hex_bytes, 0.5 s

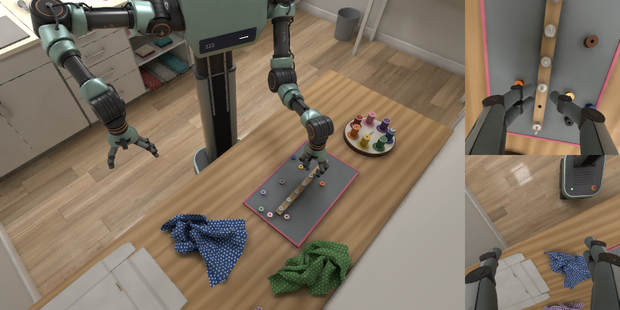R -358 785 593, 0 100 0, 93 0 36, 126, tips 0 -75 146, 12 74 147, -12 74 147. L 286 984 667, 6 100 -5, -78 8 63, 22, tips 0 20 146, 12 -19 147, -12 -19 146. Base. Camera 1056, -3 80 61, 100 3 0

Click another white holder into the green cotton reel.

8008008008008008000008008008008008008008008008007F881596D800800800EB48007B48008008487FE800843800800800800
